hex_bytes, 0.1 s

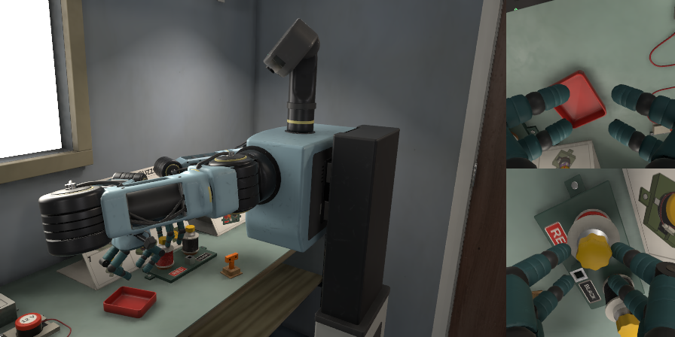R -242 520 1153, 0 100 0, -56 0 83, 36, tips 18 -26 131, 19 26 131, -19 26 131, -19 -25 131. L -270 490 869, 0 100 0, -71 0 -70, 32, tips 19 24 109, 19 -24 109, -19 -24 110, -19 24 109. Base. Camera 622, 1 24 97, 100 -3 0

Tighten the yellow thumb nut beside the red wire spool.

7FC8317F78087FD538ADA800800800800800800800800800800800800800800800800800800B71800800800800800800800800800800800800800800800
